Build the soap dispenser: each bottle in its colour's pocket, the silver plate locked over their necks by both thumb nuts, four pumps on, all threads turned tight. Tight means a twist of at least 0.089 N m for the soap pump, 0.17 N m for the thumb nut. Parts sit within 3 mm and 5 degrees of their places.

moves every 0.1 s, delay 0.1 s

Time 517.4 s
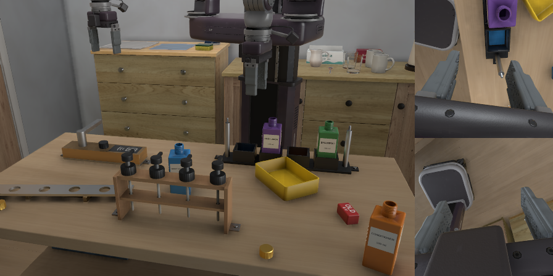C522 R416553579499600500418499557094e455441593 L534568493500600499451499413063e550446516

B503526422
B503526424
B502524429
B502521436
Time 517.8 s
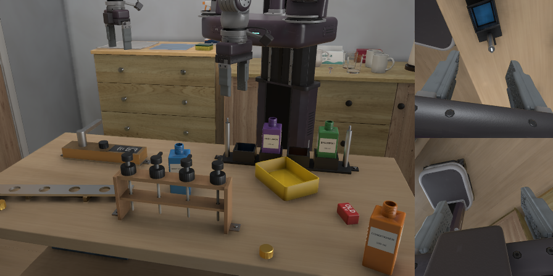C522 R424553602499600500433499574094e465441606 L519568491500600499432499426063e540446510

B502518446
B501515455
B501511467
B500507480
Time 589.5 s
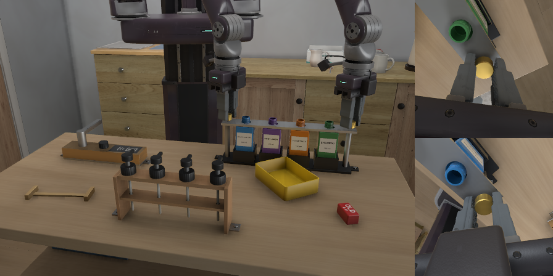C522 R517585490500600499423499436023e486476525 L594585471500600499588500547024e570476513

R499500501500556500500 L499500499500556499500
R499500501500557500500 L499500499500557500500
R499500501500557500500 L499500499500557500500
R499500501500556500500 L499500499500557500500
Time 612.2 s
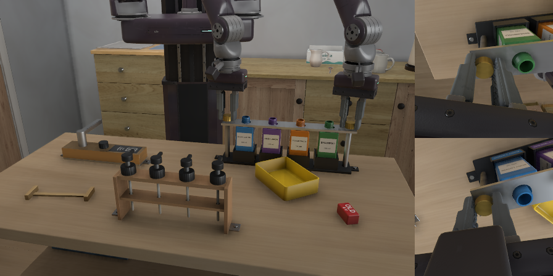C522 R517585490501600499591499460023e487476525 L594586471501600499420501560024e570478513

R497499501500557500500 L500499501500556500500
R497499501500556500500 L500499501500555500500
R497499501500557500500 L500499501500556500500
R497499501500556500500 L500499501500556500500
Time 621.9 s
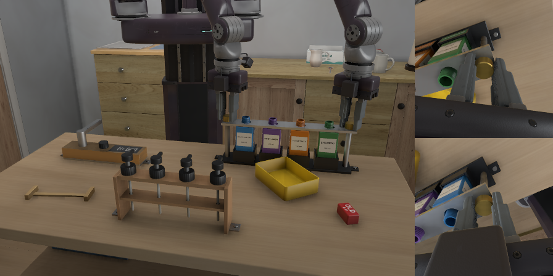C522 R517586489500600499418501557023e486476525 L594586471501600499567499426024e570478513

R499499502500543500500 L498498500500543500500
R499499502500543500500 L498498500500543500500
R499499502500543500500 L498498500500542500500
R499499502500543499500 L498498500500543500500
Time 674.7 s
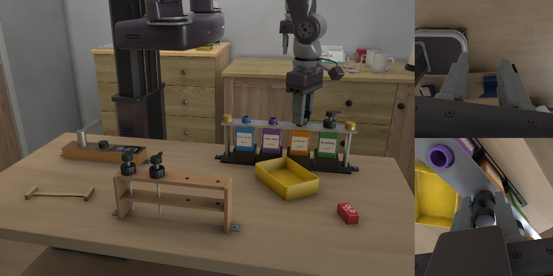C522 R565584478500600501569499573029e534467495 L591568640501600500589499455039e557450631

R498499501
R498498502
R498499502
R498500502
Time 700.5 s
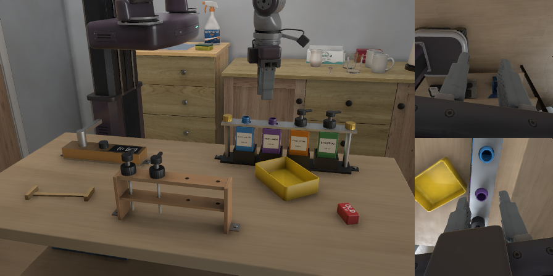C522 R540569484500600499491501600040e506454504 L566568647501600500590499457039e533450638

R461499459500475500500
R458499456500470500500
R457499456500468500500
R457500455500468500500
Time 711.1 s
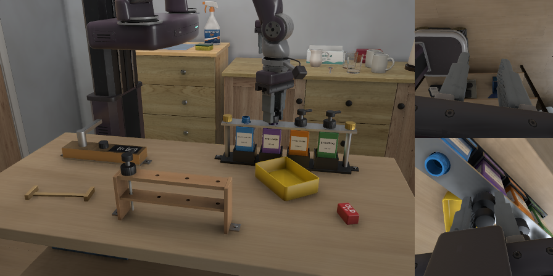C522 R547584482501600499582500557029e514468501 L566568647501600500590499457039e533450638

R499501501500556500500
R499501500500556500500
R498501500500557500500
R499501500500557500500
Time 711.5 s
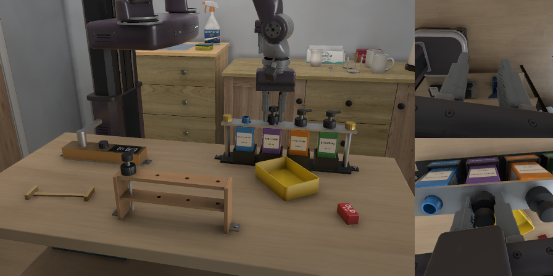C522 R547585483501600499598499478029e514469501 L566568647501600500590499457039e533450638

R499501501500557500500
R499501501500556500500
R499501500500557500500
R499501500500556500500
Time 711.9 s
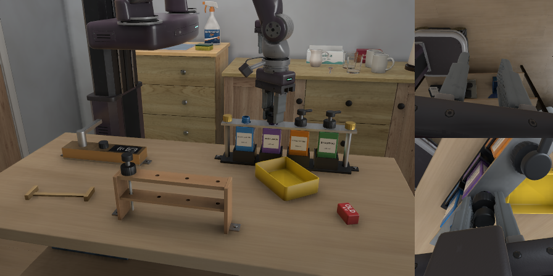C522 R547585483501600499549499413029e514469501 L566568647501600500590499457039e533450638

R499501500500556500500
R499501500500557500500
R499501500500557500500
R499501500500557500500
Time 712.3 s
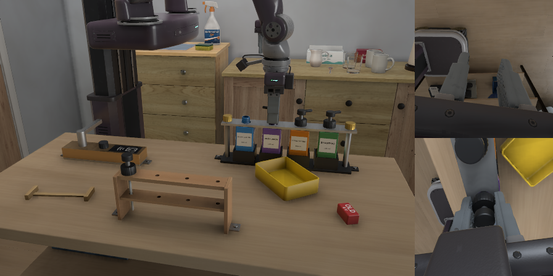C522 R547585483501600499469499405029e514469501 L566568647501600500590499457039e533450638

R499501501500556500500
R499501501500557500500
R499501500500557500500
R499501500500556500500
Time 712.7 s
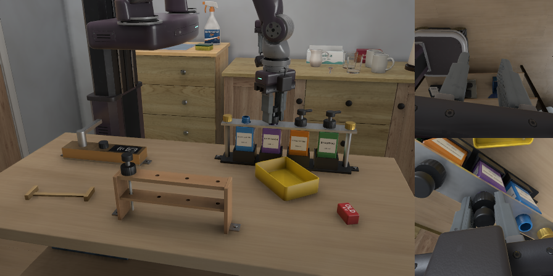C522 R547585483500600499409500459029e514469501 L566568647501600500590499457039e533450638

R499501500500556499500
R499501500500557499500
R499501500500557500500
R499501500500557500500
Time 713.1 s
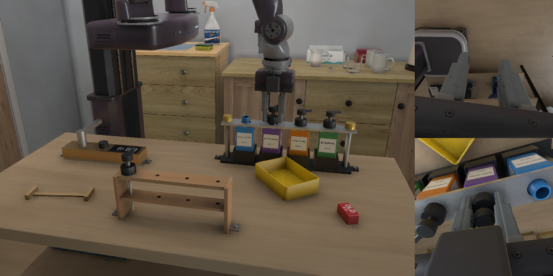C522 R547585483501600499408501539029e514469501 L566568647501600500590499457039e533450638

R499501500500557499500
R499501500500557499500
R499501500500556500500
R499501500500557500500
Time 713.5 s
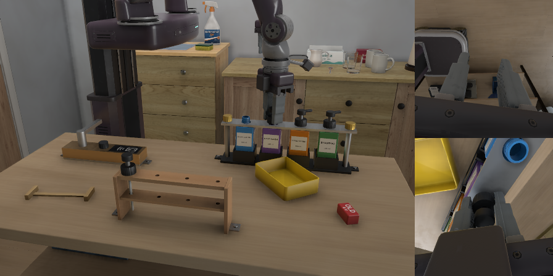C522 R547585483501600499467501594029e514469501 L566568647501600500590499457039e533450638

R499501500500553499500
R499501500500534500500
hold
hold
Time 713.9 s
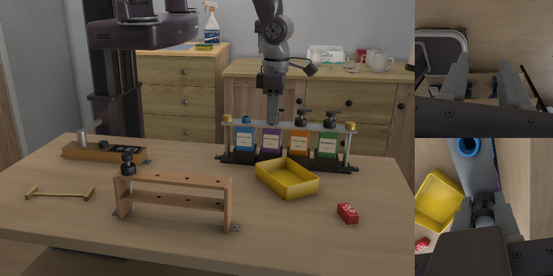C522 R547585483500600499527500596029e514469501 L566568647501600500590499457039e533450638

hold
R499499500500500500500
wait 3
R499499500500500500510
hold
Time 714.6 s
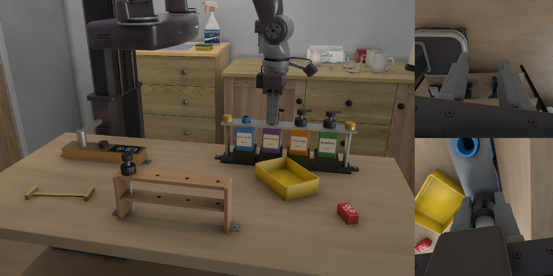C522 R547585483500600499528500596029e514469501 L566568647501600500590499457039e533450638

hold
hold
hold
hold
R499496500500499500500
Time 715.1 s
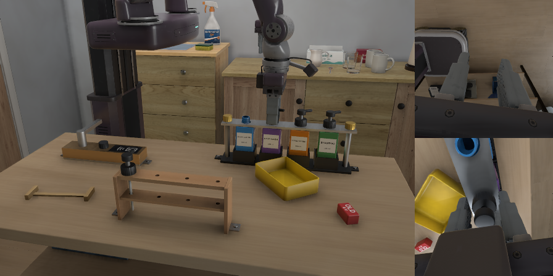C522 R547585483500600499528500596039e514469501 L566568647501600500590499457039e533450638

R499487500500497499500
R499479500500493499500
R499475500500486500500
R499477501500476500500
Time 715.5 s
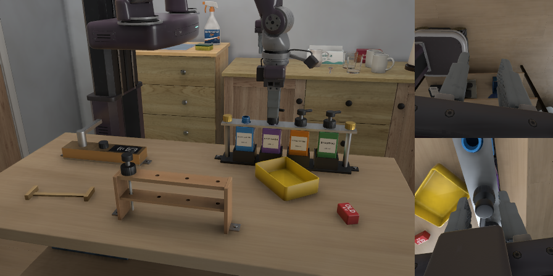C522 R547579483501600499521500598039e512465501 L566568647501600500590499457039e533450638

R499486501500460500500
R499495500501449500500
R499498500501444500500
R499499500501443500500
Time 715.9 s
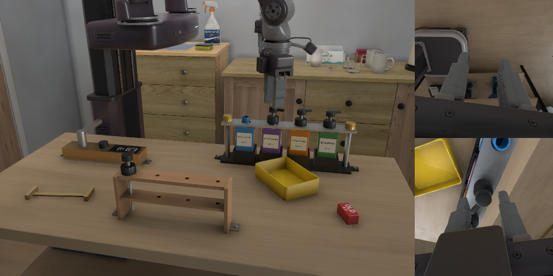C522 R547574483501600500461500592039e510461503 L566568647501600500590499457039e533450638

R499499500501443500500
R499499500501443499500
R498499500500443499500
R498499500500443499500
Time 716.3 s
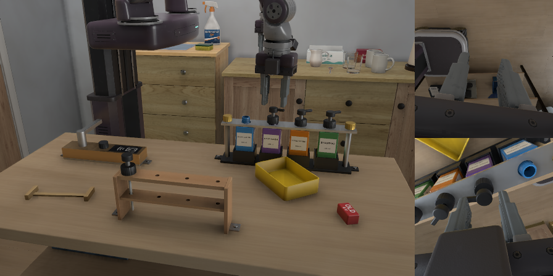C522 R547574483501600501406500533039e510461502 L566568647501600500590499457039e533450638

R499499500500442500500
R499499500501443500500
R499500500501443500500
R499500500500443500500
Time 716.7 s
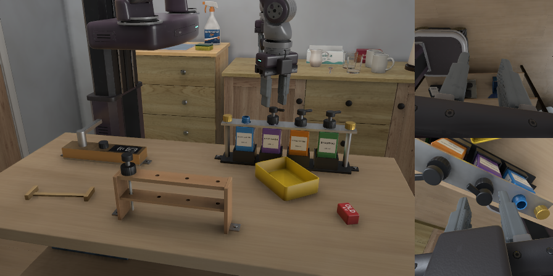C522 R547574483500600501413500451039e510461502 L566568647501600500590499457039e533450638

R499499500500443499500
R499499500500443499500
R498499500500444500500
R499499500500443500500
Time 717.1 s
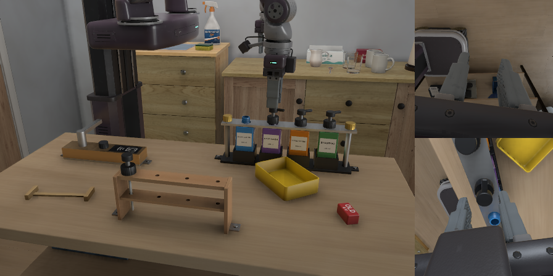C522 R547574483499600500478500403039e511461502 L566568647501600500590499457039e533450638

R499499500501443500500
R499499500501443500500
R499499500500443499500
R499499500500443499500
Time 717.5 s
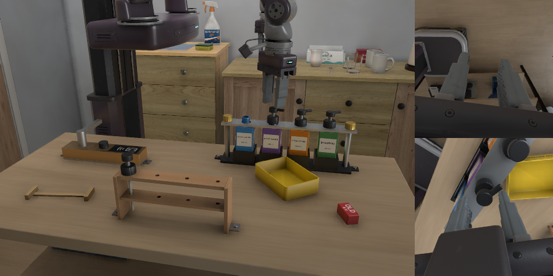C522 R547574483499600500557501418039e511461503 L566568647501600500590499457039e533450638

R499499500500443499500
R499499500500443500500
R499499500500443500500
R499499500501444499500
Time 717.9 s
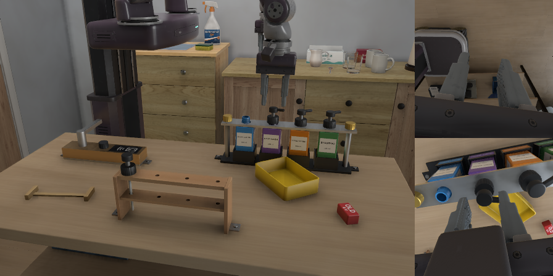C522 R547574483499600499599500488039e511461503 L566568647501600500590499457039e533450638

R499500500501443499500
R499505500500448499500
R499516500500461500500
R499524500500475500500
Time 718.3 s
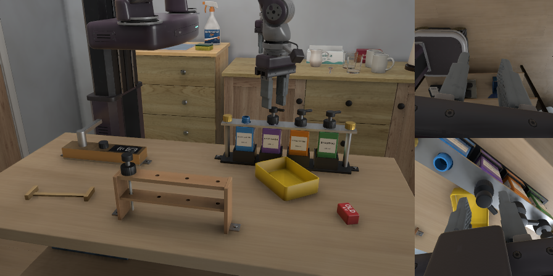C522 R547576483501600499579500561039e511461503 L566568647501600500590499457039e533450638

R499524500500487499500
R499518500500495499500
R499509500
hold
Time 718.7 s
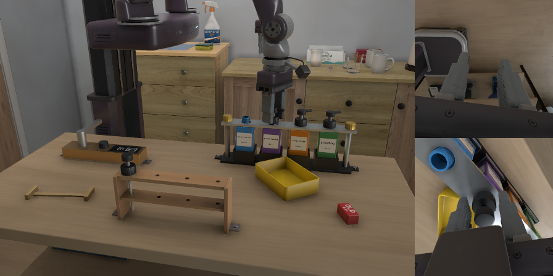C522 R547585483501600499567500574039e514468501 L566568647501600500590499457039e533450638

hold
hold
R499499500500500500486
hold
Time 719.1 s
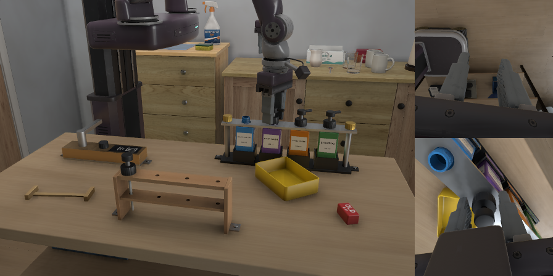C522 R547585483501600499568500574039e514469501 L566568647501600500590499457039e533450638

hold
hold
R499500500500508500495
R499500500500529500500
R499500500500547500500
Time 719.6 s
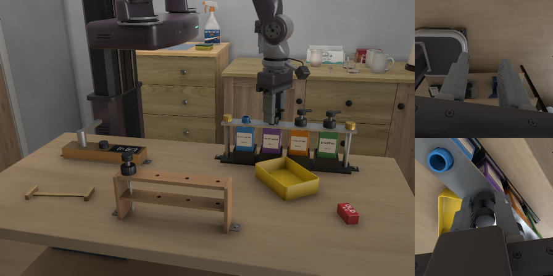C522 R547585483501600499571500571029e514469501 L566568647501600500590499457039e533450638

R499500500500553500500
R499500500500554500500
R499500500500554500500
R499500500500554500500
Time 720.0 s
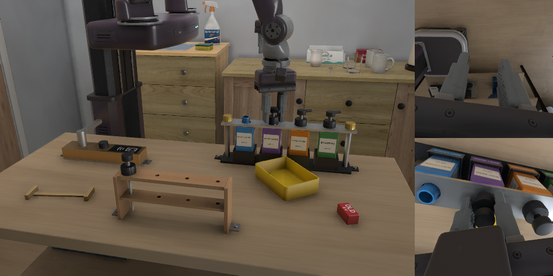C522 R547585483501600499600499505029e514469501 L566568647501600500590499457039e533450638

R499500500500554500500
R499500500500555500500
R499500500500555500500
R499500500500555500500
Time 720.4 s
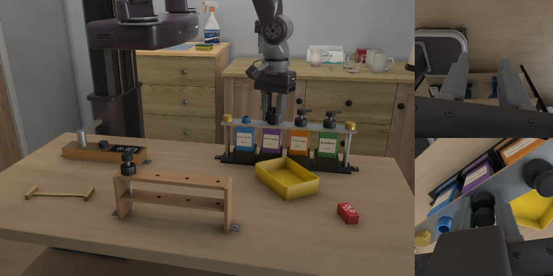C522 R547585483501600499574499432029e514469501 L566568647501600500590499457039e533450638

R499500500500554500500
R499500500500555500500
R499500500500555500500
R499500500500555500500
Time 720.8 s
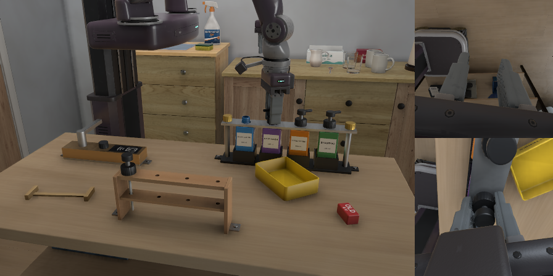C522 R547585483500600499503499400029e514469501 L566568647501600500590499457039e533450638

R499500500500554500500
R499500500500554500500
R499500500500555500500
R499500500500555500500
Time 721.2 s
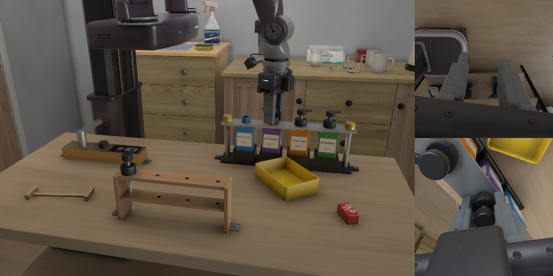C522 R547585483500600499430500428029e514469501 L566568647501600500590499457039e533450638

R499500500500555500500
R499500500500554500500
R499500500500554500500
R499500500500555500500
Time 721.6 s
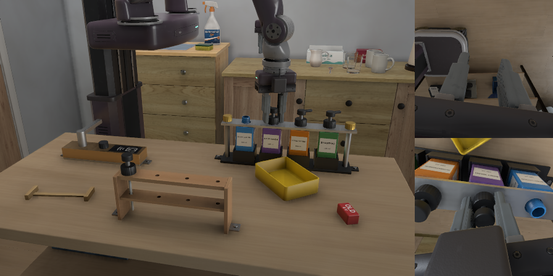C522 R547585483500600500400500500029e514469501 L566568647501600500590499457039e533450638

R499500500500555500500
R499500500500554500500
R499500500500554500500
R499500500500549500500
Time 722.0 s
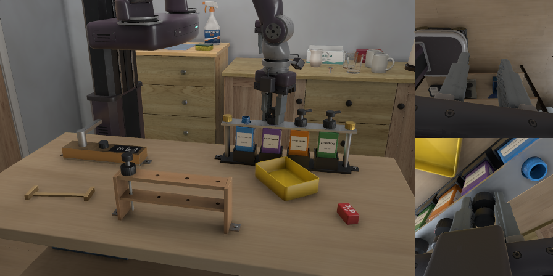C522 R547585483500600500431501572029e514470501 L566568647501600500590499457039e533450638

R499500500500536500500
R499500500500525500500
R499500500500521500500
R499499500500517500500
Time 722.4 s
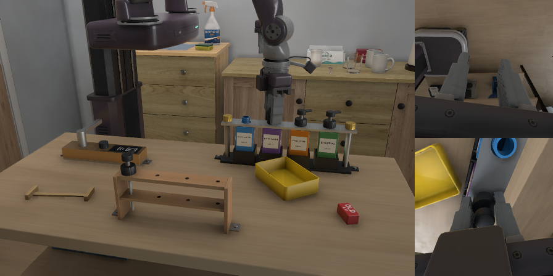C522 R547586483501600500480500598029e514470501 L566568647501600500590499457039e533450638

R499499500500510500500
hold
hold
R499499500500502500511
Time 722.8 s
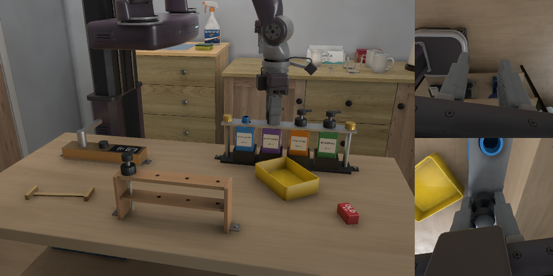C522 R547586483501600500494500600029e514469501 L566568647501600500590499457039e533450638

hold
hold
hold
hold
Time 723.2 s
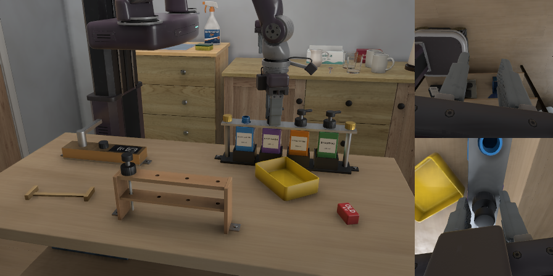C522 R547585483501600500495500600040e514469501 L566568647501600500590499457039e533450638

R499493500
R499485500
R496471498500499500500
R493458495500498500500
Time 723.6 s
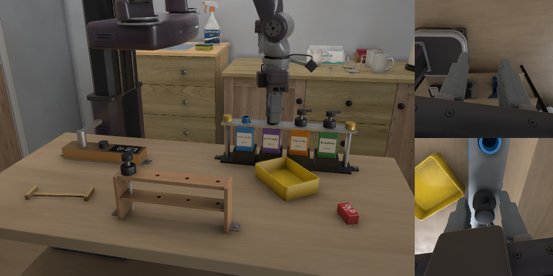C522 R547583483501600500496500600040e513467501 L566568647501600500590499457039e533450638

R479458486500491500500
R463468474500483500500
R453481466500477500500
R450489463500474501500
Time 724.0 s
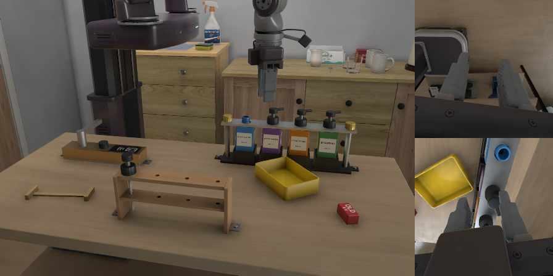C522 R539567477501600499483501599040e504454500 L566568647501600500590499457039e533450638

R449495463500472501500
R448497463500471501500
R448498463500472501500
R448499463500472501500
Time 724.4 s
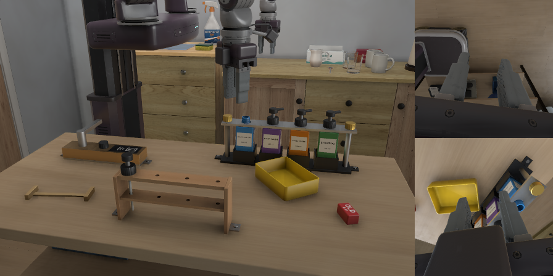C522 R518564461501600500446501584040e491450491 L566568647501600500590499457039e533450638

R448500463499471501500
R448500463499471501500
R448500463499472501500
R448502463499472501500
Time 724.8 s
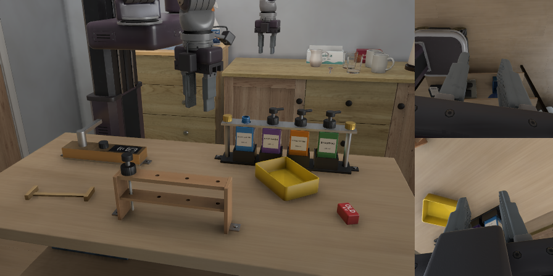C522 R497564445501600500417501556040e479451483 L566568647501600500590499457039e533450638

R449504463499472501500
R449507463500471501500
R451512466500475500500
R456518470499480500500
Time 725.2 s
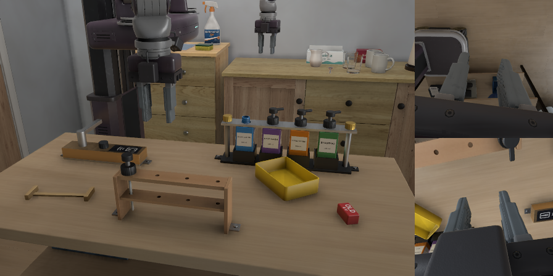C522 R476566430500600500402500518040e467456474 L566568647501600500590499457039e533450638

R469520479499487501500
R484518490499494501500
R494511497
R498504500
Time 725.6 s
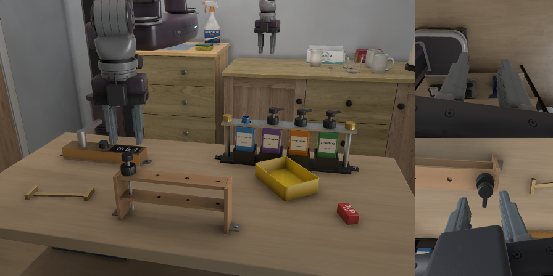C522 R463574420500600500400500498040e459465466 L566568646501600500590499457039e533450638

hold
hold
hold
hold
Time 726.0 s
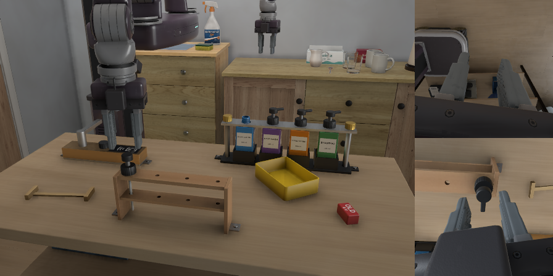C522 R462575420500600499400500498040e459466466 L566568647501600500590499457039e533450638

hold
R500499502
hold
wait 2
R499507501
